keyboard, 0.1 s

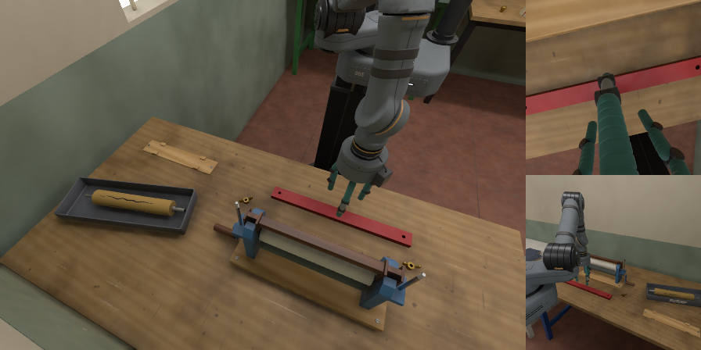R 213 603 370, 0 100 -1, -99 0 -11, 85. Base. Camera 690, -2 80 60, 100 2 0

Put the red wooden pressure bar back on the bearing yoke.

> f3
